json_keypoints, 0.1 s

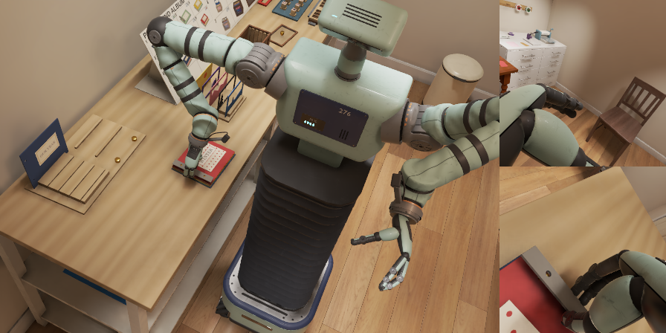R 132 -370 39, -20 -10 -97, 98 -1 -20, 16, tips 12 24 104, 20 53 105, 5 53 105. L 497 206 498, 68 -58 -44, -61 -78 9, 81, tips 13 10 103, 18 -89 104, 3 -89 105. Base. Camera 1059 99 1322, -62 -18 -76, -41 90 11
{"right": {"points": [156.4, -357.3, 155.7, 114.8, -369.8, 42.4, 149.9, -370.0, 35.2], "thumb": [12.1, 24.4, 104.2], "index": [19.7, 52.7, 105.3], "middle": [4.7, 52.8, 105.1]}, "left": {"points": [415.0, 276.0, 550.9, 465.8, 166.5, 502.4, 527.7, 245.4, 493.5], "thumb": [12.7, 10.3, 103.3], "index": [17.8, -89.0, 104.3], "middle": [3.4, -89.5, 105.3]}, "base": [0.0, 0.0, 0.000]}

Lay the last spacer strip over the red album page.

{"right": {"points": [155.7, -358.7, 153.5, 121.6, -369.4, 38.4, 142.0, -370.0, 34.3], "thumb": [13.7, 33.2, 101.9], "index": [19.1, 48.6, 104.1], "middle": [4.7, 49.6, 103.9]}, "left": {"points": [415.5, 275.9, 550.7, 466.3, 166.4, 502.2, 528.1, 245.2, 493.3]}}
